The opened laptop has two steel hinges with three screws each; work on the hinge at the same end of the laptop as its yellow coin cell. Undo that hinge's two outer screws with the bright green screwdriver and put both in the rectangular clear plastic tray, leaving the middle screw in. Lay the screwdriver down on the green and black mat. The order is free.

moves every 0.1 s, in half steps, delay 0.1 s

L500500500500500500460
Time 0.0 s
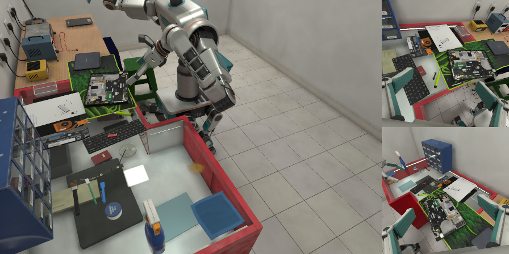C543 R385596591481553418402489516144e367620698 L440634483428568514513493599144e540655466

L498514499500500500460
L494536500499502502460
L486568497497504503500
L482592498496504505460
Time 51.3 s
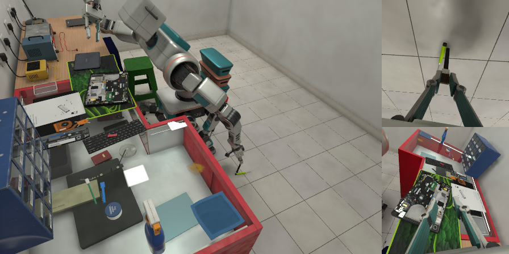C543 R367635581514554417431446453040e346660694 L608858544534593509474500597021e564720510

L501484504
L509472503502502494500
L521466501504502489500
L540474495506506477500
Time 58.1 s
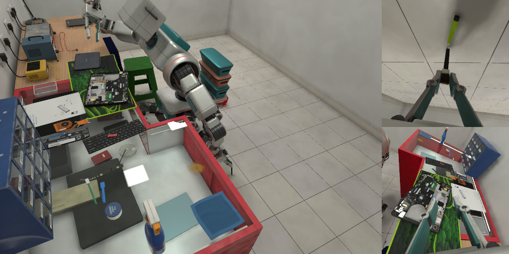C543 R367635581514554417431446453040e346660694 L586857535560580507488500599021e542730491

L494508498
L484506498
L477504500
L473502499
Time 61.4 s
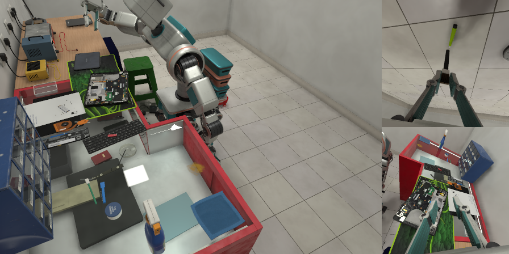C543 R369618582513553416432443453040e353643696 L561846532558581505491501600021e537719488

R502446501e531438513 L498450499e507448505
R502448501e532440512 L500450500e507448505
R502446501e532440512 L502446501e507448505
R500448500e533440510 L502446501e509446505
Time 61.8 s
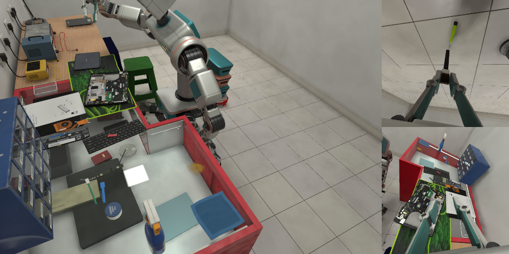C543 R369608583513553416432443453040e358632698 L561836531557582505491501600021e538710489

R500448500e533438510 L502446501e509446505
R500450500e531440509 L502448501e508448507
R498452499e531442509 L503448503e508448507
R498450499e530442506 L504446501e511446506
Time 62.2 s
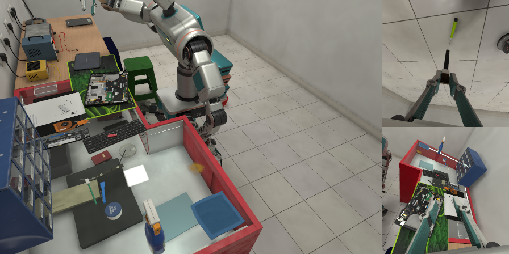C543 R369599583513553416432443453040e363621699 L561827532557582505491501600021e540701489

R496452499e530442506 L506446502e511446506
R498452499e528442506 L506446502e510448508
R496452499e526442505 L506446502501500498500e508446507
R498454499e526442503 L505448504e507448509
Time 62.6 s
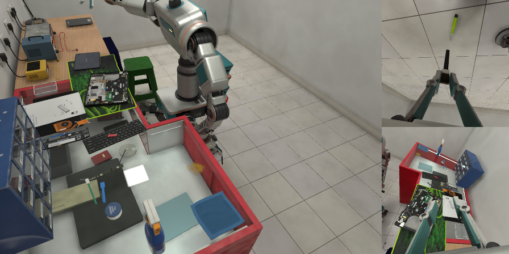C543 R369590583513553416432443453040e368611700 L562818532557582504491501600021e542691490

R496452499501500498500e525442503 L507446505e508446507
R496454499e523442502 L507444505501500498500e508446507
R494454498e521442501 L506444502501500498500e509446505
R496454499e519444500 L506444502e507446505
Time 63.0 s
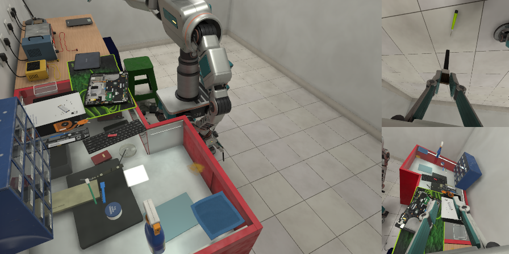C543 R369582582514553417432444453040e373601700 L563809532558581505491501600021e543682492

R496454499e517444500 L508448503e506448506
R496454499501502498500e517444500 L508446503501500498500e506448506
R496454499e515444499 L508448503e506448506
R496454499501500498500e513446498 L508446503e507448505
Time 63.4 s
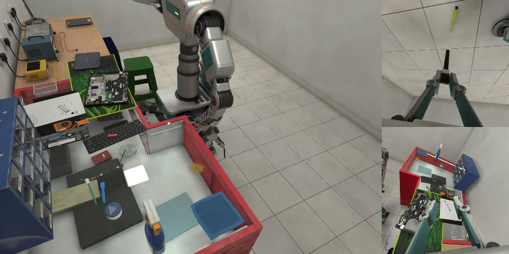C543 R368574582514553417432444453040e376592700 L564799533559581505491501600021e544673493

R496456499e511448498 L506448502501500498500e504448506
R496456499e509448499 L506448502e504448506
R496460499e508450501 L506450502501500498500e504450508
R496464499e506452502 L505456504501500498500e500454511
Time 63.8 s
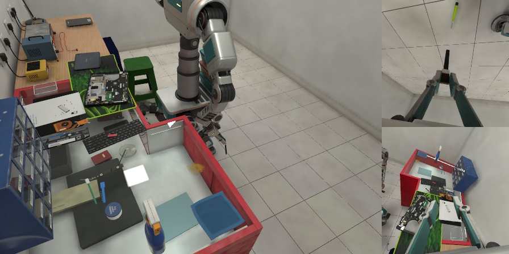C543 R367566582514554417431445453040e378583700 L565790533559580505491500600021e545664494

R498472499e503462503 L503466503e500464511
R498480499501500498500e502474501 L501478503e500476506
R498490499
hold
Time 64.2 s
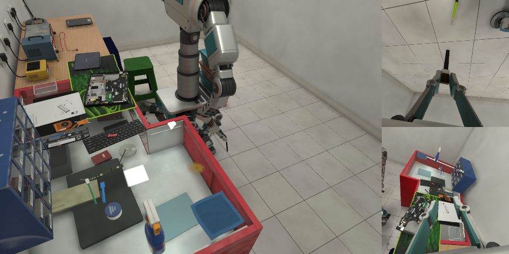C543 R367561582514554417431445453040e379576701 L565784534560580505491500600021e546658495

hold
hold
hold
L495488509501492504500
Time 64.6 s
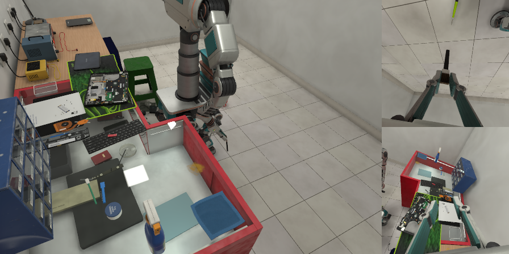C543 R367561581515554417431446452040e379575700 L566784534560580505491500600021e546657495

L491476520502482507500
L486458533502470511500
L482444544502460513500
L481432553504456512500
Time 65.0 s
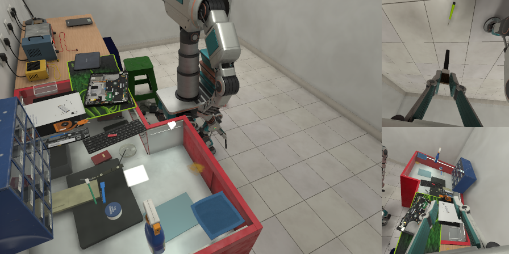C543 R367561581515554417431446452040e379575700 L564779537555582512480499598021e548654492

L480424556505454510500
L479418558508452507500
L471414556507452505500
L442422530503458503500
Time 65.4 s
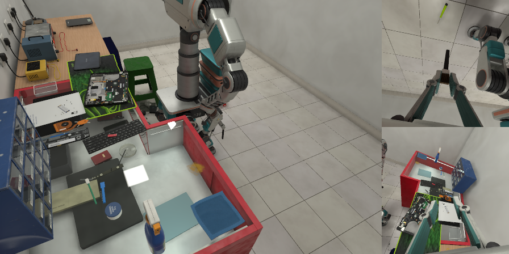C543 R367561581515554417431446452040e379575700 L560766547545585528454495589021e555644486

L411432504497464501500
L384448475491472501500
L376456461488476498500
L373460456486480497500
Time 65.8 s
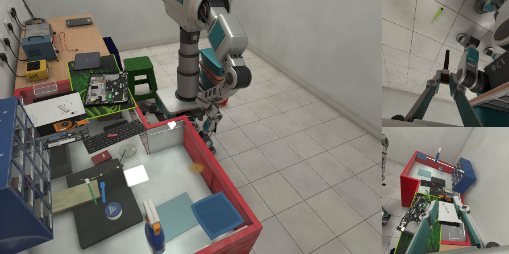C543 R367561581515554417431446452040e379575700 L545755548537586535437496577021e556636480

L374458454486480497500
L377452453487482500500
L378446456487482500500
L382440455487484500500
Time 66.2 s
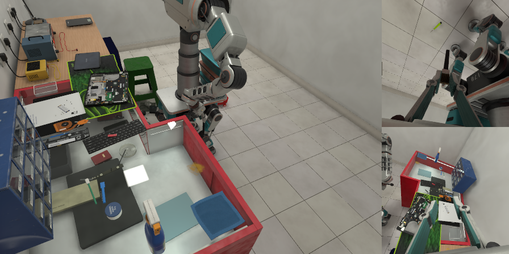C543 R367561581515554417431446452040e379575700 L524747540534589532428503569021e550634477

L385434460487484500500
L389426460489484500500
L392420463489484500500
L397414463489486500500
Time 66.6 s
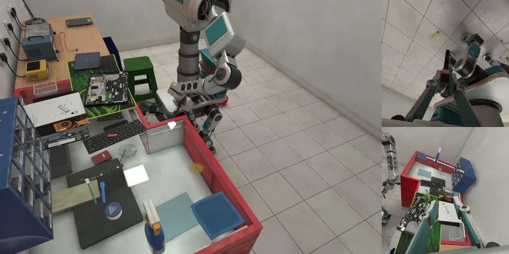C543 R367561581515554417431446452040e379575700 L504736533530591528422507562021e543631474

L402410465489486500500
L408402467489488502500
L412398468489488502500
L418392468489490502500
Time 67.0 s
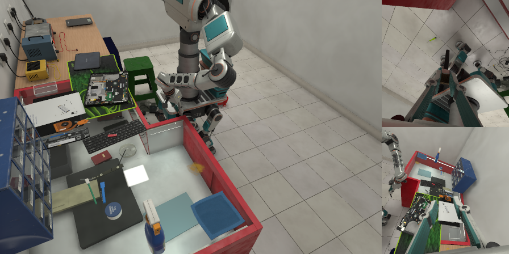C543 R367561581515554417431446452040e379575700 L487720527527593525417510554021e537627471

L422390470489490502500
L430386470488490504500
L434382472487492506500
L442376473487492506500
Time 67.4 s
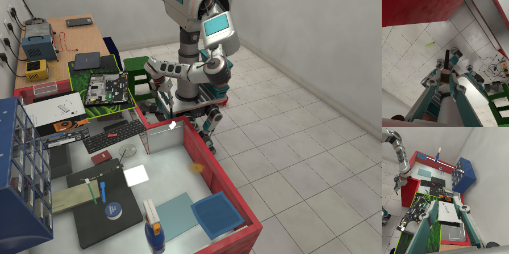C543 R367561581515554417431446452040e379575700 L474701522524595519413512548021e530621468

L448374473487494506500
L456372474485494505500
L460370475485496507500
L466368475482496508500
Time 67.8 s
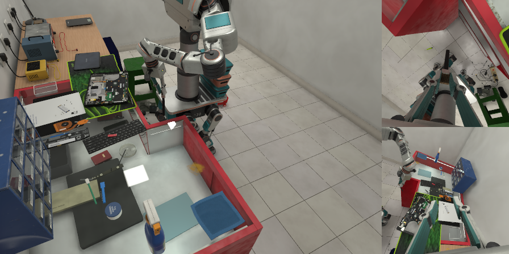C543 R367561581515554417431446452040e379575700 L465679517519597512411512544021e525612465

L473368475481498510500
L472370471479496511500
L464376464478496513500
L442396449477492515500
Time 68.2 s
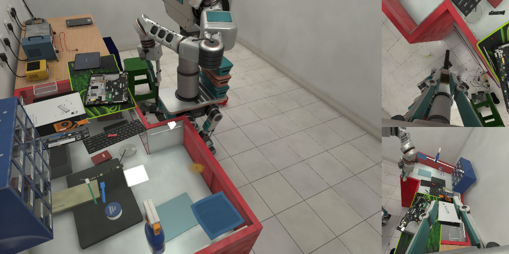C543 R367560581515554417431446452040e379575700 L460656512512599501409510540021e521601463

L419424435479490518500
L403454422479488518500
L392478416481488518500
L391490412479488518500
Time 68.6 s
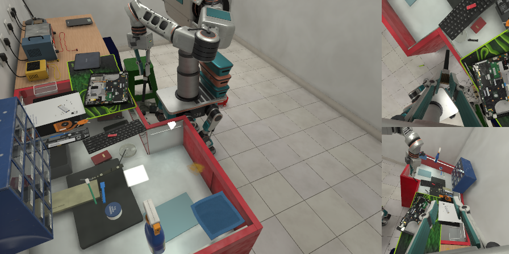C543 R367561581515554417431446452040e379575700 L446643501502599489406506534021e516593463

L390494409479488518500
L394492404477488517500
L398490399475488516500e453524513
L404488395473488516500
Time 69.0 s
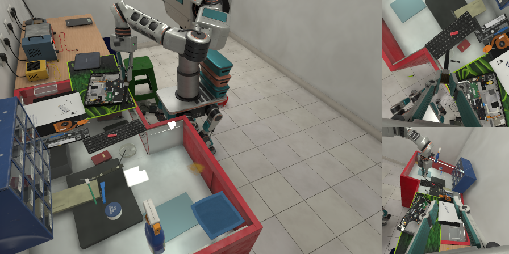C543 R367560581515554417431446452040e379575700 L428642486495597478404501527021e507594465

L409486393471488515500
L415482388469488514500
L418476385468488512500
L426470382466488511500
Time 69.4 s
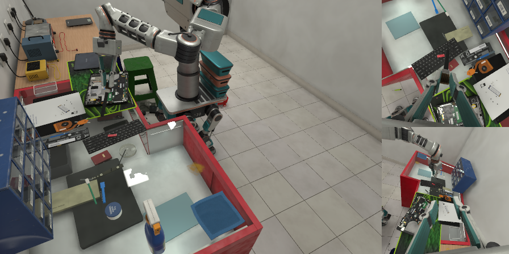C543 R367560581515554417431446452040e379575700 L412639468490592462402497520021e498597468

L431466379464488510500
L438460378462488510500
L445454376461488507500
L451446376458488504500
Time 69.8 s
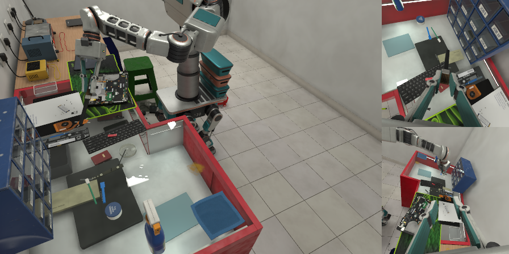C543 R367560581515554417431446452040e379575700 L400632447489582445401495513021e490598471

L459438377456488503500
L467430380455488501500
L474422382453488500500
L483416389454488498500
